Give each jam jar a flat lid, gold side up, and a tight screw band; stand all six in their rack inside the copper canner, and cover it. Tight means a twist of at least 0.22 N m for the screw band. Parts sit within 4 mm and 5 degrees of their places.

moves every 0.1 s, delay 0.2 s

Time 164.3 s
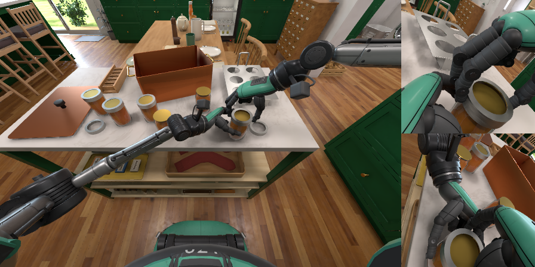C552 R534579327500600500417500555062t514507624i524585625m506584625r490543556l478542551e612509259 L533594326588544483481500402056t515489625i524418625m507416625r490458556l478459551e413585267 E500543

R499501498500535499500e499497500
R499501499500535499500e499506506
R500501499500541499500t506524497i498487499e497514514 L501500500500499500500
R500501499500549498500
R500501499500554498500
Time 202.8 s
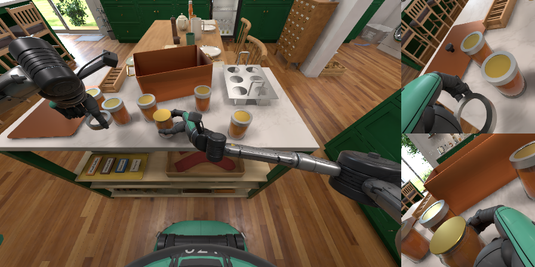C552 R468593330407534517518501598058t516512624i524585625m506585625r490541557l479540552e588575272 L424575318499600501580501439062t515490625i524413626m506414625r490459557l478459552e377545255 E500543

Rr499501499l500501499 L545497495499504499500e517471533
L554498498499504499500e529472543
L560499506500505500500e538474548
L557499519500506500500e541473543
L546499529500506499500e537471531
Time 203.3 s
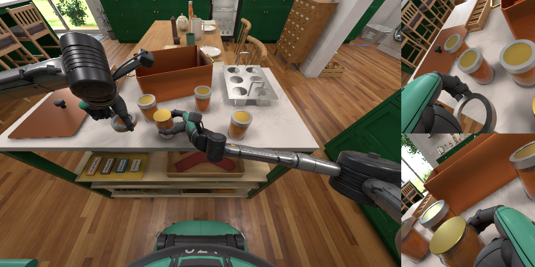C552 R468593330407534517518500598058t516512624i524585625m506585625r490542556l478542551e588575272 L449574315500600500575500434062t516490625i523413626m506414625r489458556l478458551e390531274 E500543

L529499532500504499500e527472518
L514499527500503499500e516479508
L504499515e506490502
hold
hold
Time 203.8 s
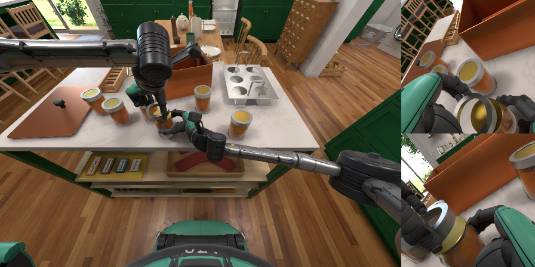C552 R468593330407534517518501598058t516512624i524585625m506585625r490542556l478542551e588575272 L466574328500600500570500428062t516490625i523413626m506414625r489458556l478458551e403519284 E500543

L500499500
L500502501t502467493i499517498m500518496r500499500
L501509501t502470495i499516499m500516497
L501514500t502472495i499514499m500515497
L501515500t502473496m500514498
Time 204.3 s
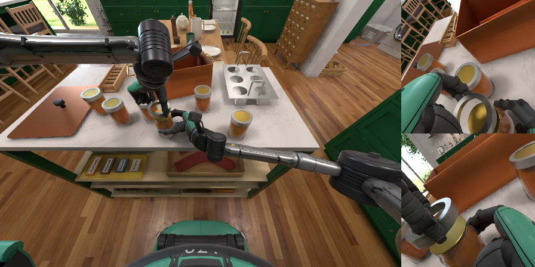C552 R468592330407534517518501598058t516512624i524585625m506585625r490542556l478542551e588575272 L466575329500600500570500428062t516490625i524413625m506414625r490457556l478458551e402520284 E500543

L500511500500508500500t501474496i498513500
L500506500500528500500m500513498e480502485
L500501500501546500500t501475497i499512500e466502472
L499501499501554500500t501476497
L500501499500555500500e463507462
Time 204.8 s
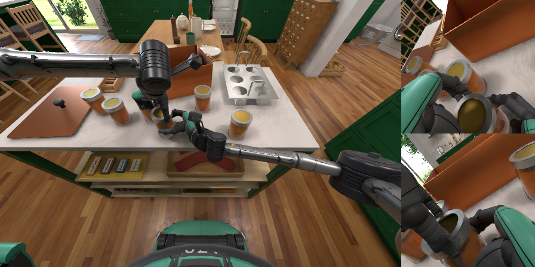C552 R468592330407534517518501598058t516512624i524585625m506585625r490542556l478542551e588575272 L466580329500600500549500413062t516491624i523413626m506414625r490457556l478458551e395522279 E500543

L500501499500555500500t500476497
L501500499500554499500m501513498
L500500499500550499500t501477497
L500500499500547499500
L500501499500546499500
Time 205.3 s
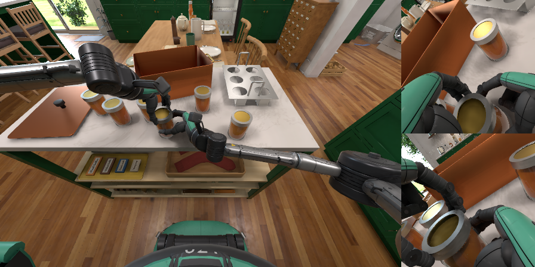C552 R468593330407534517518500598058t515512624i524585625m506585625r490542556l478542551e588575272 L466580329499600500456499410063t515491624i523413626m506413625r490457556l478458551e381526263 E500543

L500500499500546499500e503503505
L501500499500548499500
L501500500499551499500
L501501500499554500500
L501501499500555500500e527506533
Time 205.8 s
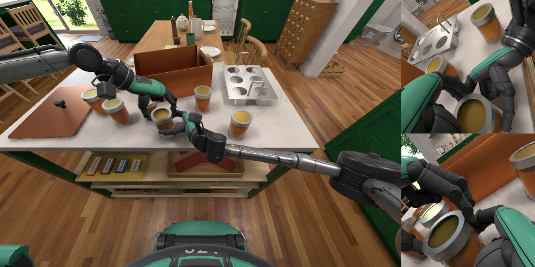C552 R468593330407534517518500598058t515511624i524584625m506585625r490542556l478542551e588575272 L466581329500600500402500481063t515491624i523413626m506414625r490457556l478458551e384530267 E500543

L501500499500555500500
L500500499500555500500
L500501499500556500500e541500533
L500501499500555501500
L500500499500555502500t504476497i499510499m500512498
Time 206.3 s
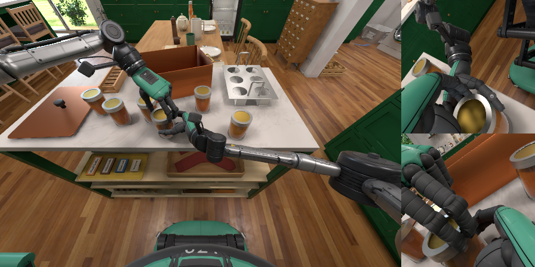C552 R468593329407534517518500598058t515511624i524584625m506584625r490542556l478542551e588575272 L466581329501600500424501564063t514491624i523413626m506414625r490457556l478458551e401532284 E500543

L500501499500555501500e539489520
L500501499501555501500e535473514
L499500499501555502500e532467509
L498500500501543502500e523476505
L498500500500522502500
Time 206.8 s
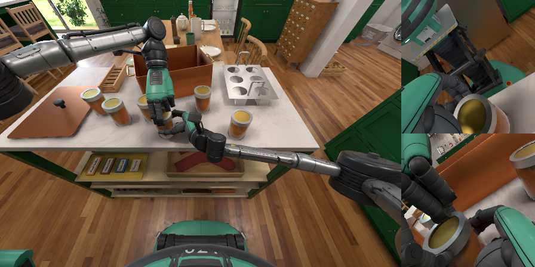C552 R468592329407534517518501598058t516511624i524584625m506584625r490542556l478542551e588575272 L466581329502600500512500599063t516492624i523414625m506415625r490457556l478458551e420523293 E500543

hold
L497500501500501501500
Lt500475497m501510499
L498500500
Lt500487499i499505500m500505499
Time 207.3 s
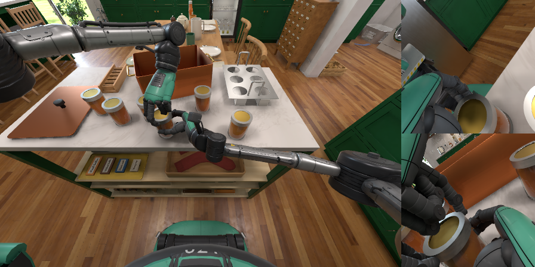C552 R468592330407534517518501598058t516511624i524584625m506584625r490542556l478542551e588575272 L466581329500600499541501591063t516492624i523414625m506415625r490457556l478458551e423521293 E500543

Rt502538490i498483498m500483497r500501500 Lt501500500i499500500m500501500
L498499500t501501500i500499500m500499500
Lt501501500i500498500m500498500
Lt501501500i500497500m500498500
Lt502501500i500497500m500497500
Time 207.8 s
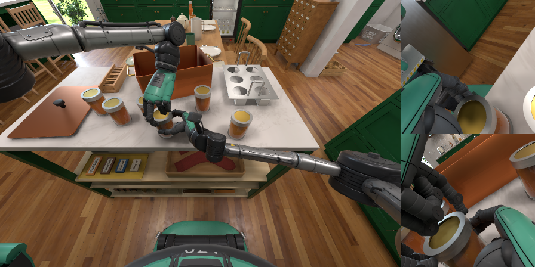C552 R468592330407534517518501598058t515511624i523584625m506585625r490543556l478542551e588575272 L466581329500600499540501591068t515496624i523412625m506413625r490457556l478458551e423521293 E500543

L500500500501488500500t501506500i501494500m500494500r500502503l501502502
L500500500500467500500t500506500i501496500r500503504l500501502e488502496
L500500500500451500500t499504500r500502506l500501504
L500499501500446500500t499500500l500501503e472501489
L500499500500445500500l501502505
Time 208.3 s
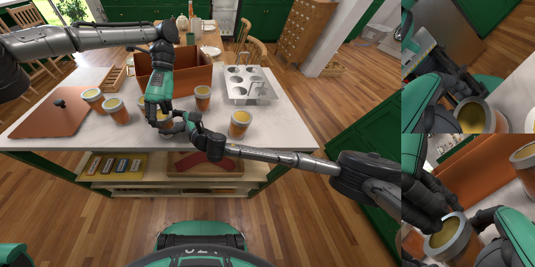C552 R468593330407534517518501598058t515512624i523584625m506585625r490543556l478542551e588575272 L466581329499600500502500600080t516502624i524407625m506407625r490460560l478459553e418522292 E500543

L500499500500445500500r500500502l501501504e461499479
L500499500499445499500t500499500r500500502l501501503
L500499500500445499500r500500502e458498470
L499500499500444499500r500500502l500500501e460495467
L499500499500444499500
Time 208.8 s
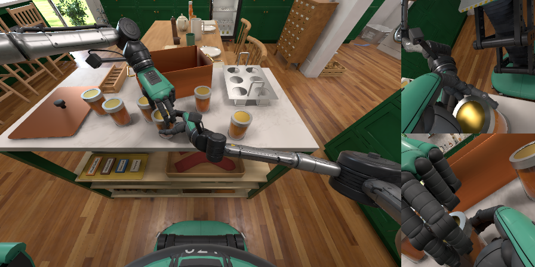C552 R468592330407534517518501598058t515512624i523584625m506585625r490543556l478542551e588575272 L466581329499600499413499549078t515500624i524407625m506407625r490460565l479461559e399521282 E500543

L500499500500445499500
L500499499500447500500e477487467
L501498500501450500500
L501499500501456499500
L501499499501460499500
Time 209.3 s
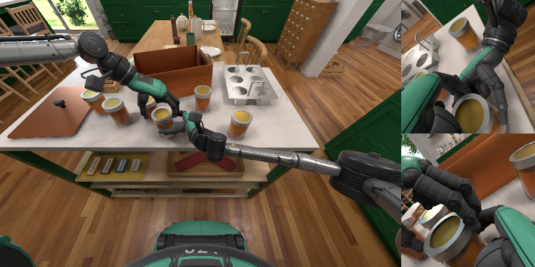C552 R468592330407534517518501598058t515512624i523585625m507585625r490543556l478542551e588575272 L466581329499600498406498466078t515500624i524407625m506407625r490460566l478461559e385515265 E500543

L500500499500462500500e499487492
L501499499500463500500e499498498
L501499500500463500500e501508505
L500501500500458501500e504510512
L500501500500451501500
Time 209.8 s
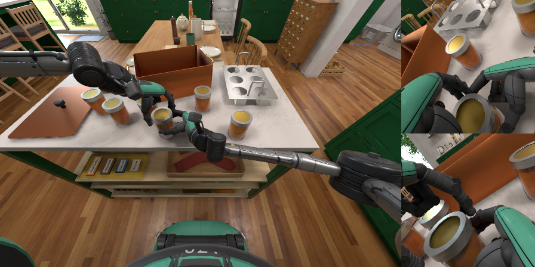C552 R468592330407534517518501598058t515512624i523585625m506585625r490543556l478542551e588575272 L466581329501600498455499410078t515500624i524407625m506407625r490460566l478461559e384513262 E500543

L501499500500446501500
L501499500500445501500t500498500i500501500e537485535
L501500500500445501500t500494500i500505500m500505500
L500501499499445501500t500494500i500505500e546489534
L501500499499458502500t499494500i500505500m500505500
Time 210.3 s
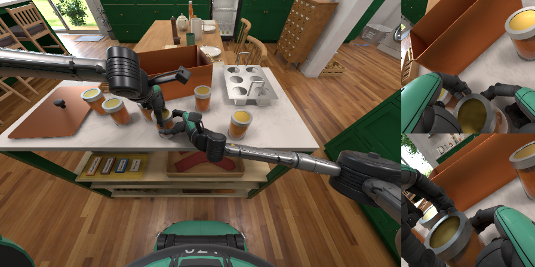C552 R468592330407534517518501598058t515512624i523585625m506585625r490543556l478542551e588575272 L466581329502600500539499408075t516498624i524408625m506408625r490460566l478461559e397510276 E500543

L501499499499480502500t499494500i500505500m500505500
L500500499499495501500t500499500i500505500m500505500
Li500501500m500505500
Lt501490500i499504500m500503499
Lt501474498i499510500m500509498r500500497l501500498
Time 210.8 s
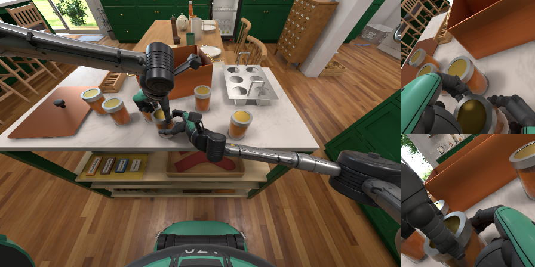C552 R468593330407534517518501598058t515512624i523585625m506585625r490543556l478542551e588575272 L466581329501600500570499428066t515495624i524414625m506415626r490460566l478461559e406508282 E500543

Lt502462494i499517499m500515497
L501500498t503462493i499519499m500517497r500500497l501499497
Lt503462492i498520498m500518496r500500497
Li498521498l501500498
Lm499519496r500500497l500500498
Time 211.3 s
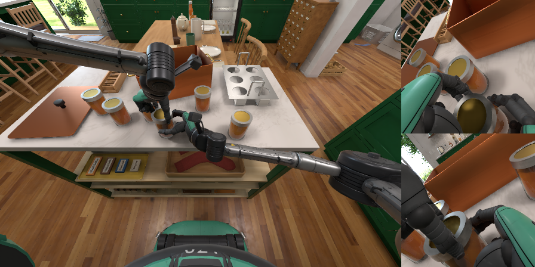C552 R468593330407534517518501598058t515512624i523585625m506585625r490543556l478542551e588575272 L466581329501600500570499428062t515490625i524413625m506414625r490460561l479460556e407508282 E500543

Lt502464492l500500498
Lt502466493i498520498m500518496r500499497l500500498
Lt502469494i498519498m500516497r500499497l500499498
L500500500500505500500t502472495i499517498m500515497l500499498
L500500500500524500500t501473496i499516499m500514498r500499498l500499498
L500501499500543499500t501474496i499515499m500513498e464505475
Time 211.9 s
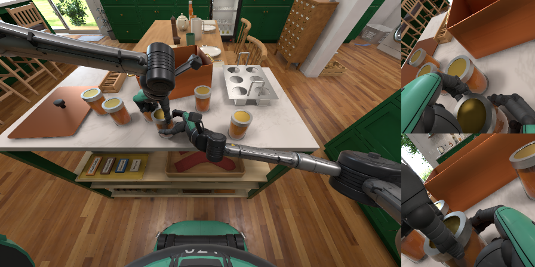C552 R468593330407534517518501598058t515512624i523585625m506585625r490543556l478542551e588575272 L466581329501600500569499428062t515490625i524413625m506414625r490459558l478460553e406508282 E500543

L499501499500553499500t501475496r500499499l500499499
L500500499501555499500t502476497r500498499e460513465
L501500499501554499500i499514499m500513498
L501500499500552499500t501477497
L500500499500549499500t502477497m500512498
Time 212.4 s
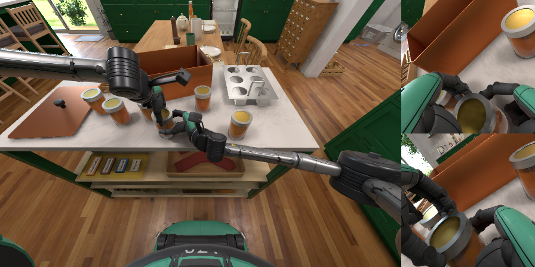C552 R468592330407534517518501598058t515512624i523584625m507585625r490543556l478542551e589575272 L466581329501600499488499401062t514491624i524413625m506414625r490457556l478458551e388513268 E500543

L500500499501545499500e489509487
L500500499501543499500t503478497
Re499499501 L501500499500542499500e498517503
L501500500499542499500e500529509
L500500500499546499500
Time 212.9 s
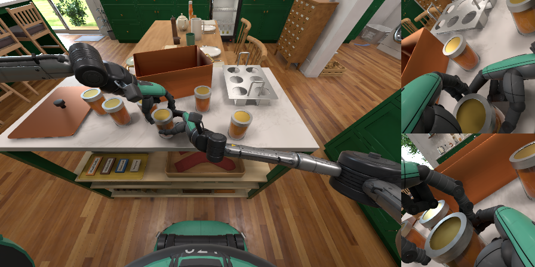C552 R468593330407534517518500598058t515512624i523584625m507585625r490543556l478542551e588575272 L466582329500600499424499435062t514491624i524413625m506414625r490457555l478458551e382520263 E500543

L500500499500551499500
L501500499500555499500
L501500499500556499500
L501500499500555499500
L500500499500555500500e538503533
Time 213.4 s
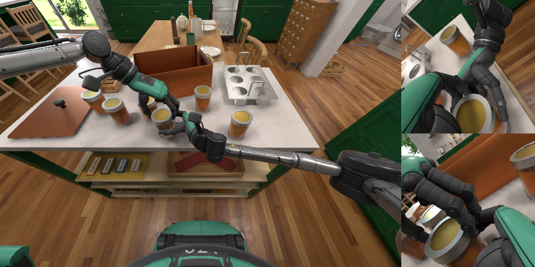C552 R468592329407534517518500598058t515511624i524584625m507585625r490543556l478542551e588575272 L466582329500600499404500527062t513491624i524414625m506415625r490457555l478458551e391529276 E500543

L500500499500555500500e541496531
L500500499500555501500t505476498i499512500
Rt504538491 L500501499500555501500e541495523
L500500499500555501500e538491518
L499500499501555501500t503475497i499511499m500509498e534478512
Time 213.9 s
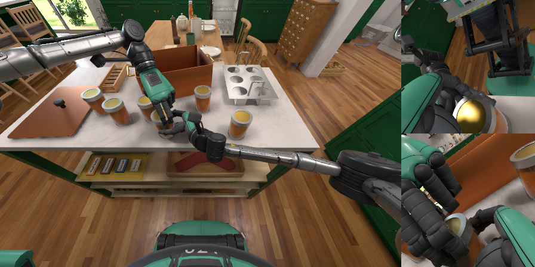C552 R468592329407534517518501598058t515511624i523584625m507585625r490543556l478542551e588575272 L466582328501600499469501595062t515493624i524415625m506416625r490457555l478458551e411529290 E500543

L498501499501554501500e528477508
L498500500501538501500t494475497m501507499
L499501500500517501500t489475497
R499500501500499500500 Lt485475497i500509500m502508499
R499500500 L500501500t484475497
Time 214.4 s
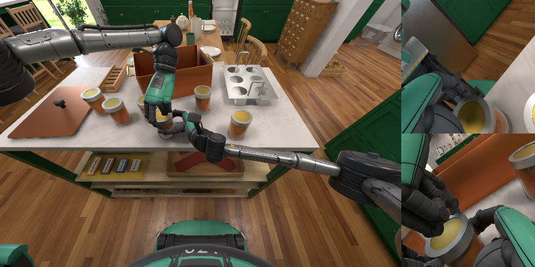C552 R468592330408534518519500598058t517511624i523584625m506584625r490543556l478542551e588575272 L466582328501600500538500592061t526492624i523416625m504417625r490457555l478458551e422522294 E500543

Lt483475497
Rt500534493i499486499m500487498 Lt486479498i501508500m501508499
Rt500514499i500494500m500494500 Lt494492500i500503500m501504500
R500499500t500499500i500501500m500500501 L500500499t501500500i500499500m501500500
Rt500499500m500501500 Lt501501500m500499500
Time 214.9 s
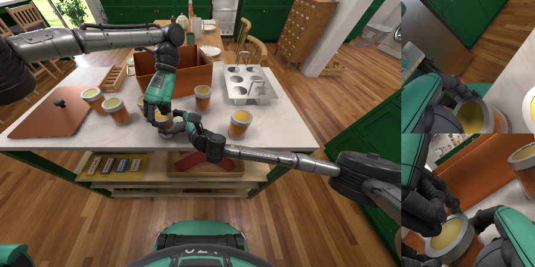C552 R468592330408534519520500598058t517510625i523583625m506583625r490543556l478542551e588575272 L466582329500600500538500592061t523492624i523416626m504416625r490457555l478458551e422522294 E500543

Rt500499500i500502500m500502500 Lt500501500i500498500m500498500
Rt500499500i500502500m500502500 Lt499502500i500498500m500498500
Rt500497500i500504500m500504500 Lt499504500i499495500m500496500
Rt499491499i500509500m500509500r500498504l500500503 Lt494507500i500493500m501493500r500501502l500501501
Ri500509500m500509500r500499504l501498505 Lt492505500r500502506l501502505
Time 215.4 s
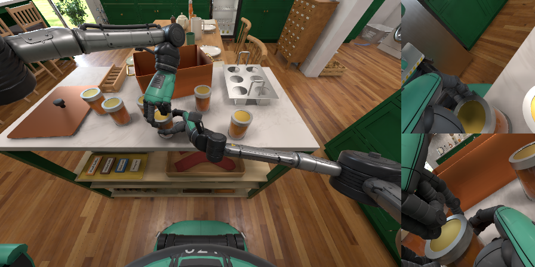C552 R468592330408534517518500598064t517507625i523586625m506586625r490543556l478542551e588575272 L466582328500600500540500592067t525495624i523413626m504413625r490457555l478458551e422522293 E500543

Rt499495500i500504500m500505500r500498507l501497505 Lt493502500m501497500r500502504l500502504
Rt499499500m499500500l501498504 L499500501t495500500m501499500r500502507l501501506
Rt499501500m500498500r500499505l500500503
Rm500499500r500500502l500500502 Lr500500504l501500504
Rt500501500r500500502l500500502 Lt499499500r500500502
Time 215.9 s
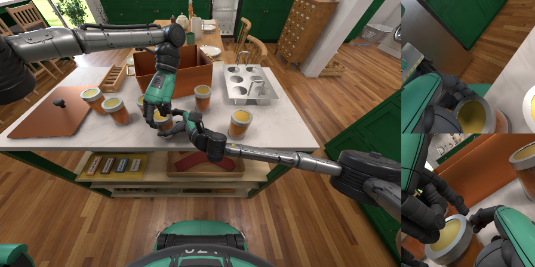C552 R468592330408534517518500598080t515499624i523594625m506594625r490540563l479539557e589575272 L466582329500600500540500592079t516500624i523407626m506407626r490460563l478461557e422522293 E500543

hold
R505498499 L500494500e501494499
R518493497 L500482499501498500500e500482496
R533488494 L500472499503493499500e496478494
R546484492 L500474498506484497500e486482491
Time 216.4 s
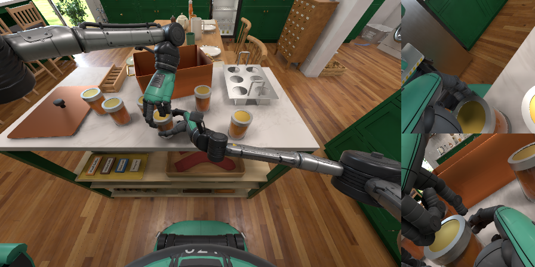C552 R473591329408534517518500598079t515500624i523594625m506594625r490540566l478539559e592573271 L466578329500600501538499593078t515500624i523407626m506407626r490460566l479461560e422519293 E500543

R544480498500501497500 L500480498508477496500
R527476516499504490500 L499487498509473495500
R508474534496504483500 L499490499510472495500
R493473542491499480500 L498493499509474495500
R487473541487493481500 L499493499509476495500
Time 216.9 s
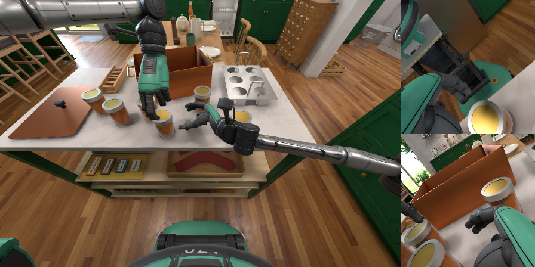C552 R487581334413545520523500597078t515500624i523594625m506594625r490540566l478539559e603559271 L466570329503599516500484599078t515500624i523407626m506407626r490460566l479460560e411514288 E500543

R488472533486486487500 L500493498508478495500
R491472524487480494500e482473518 L501493498507480496500
R494473518490476502500e485500510 L501494498506482497500
R497476514493472509500e485515507 L501496499506485497500
R500477513498472514500e484522505 L500497500504490498500
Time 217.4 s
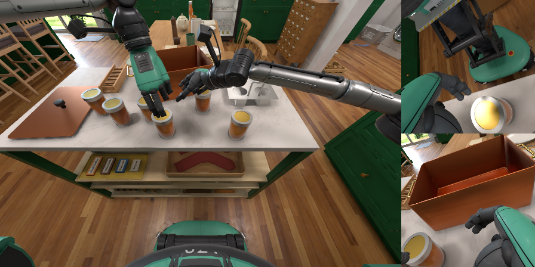C552 R483568349422561486497519598078t515500624i523594625m506594625r490540566l478539559e592542285 L466566329501595530462472588078t515500624i523407626m506407626r490460566l479460560e401513280 E500543

R503478511502473518500
R502482507505476521500
R499487503506480522500
R491495496505486516500
R483503488503493508500 L500499499
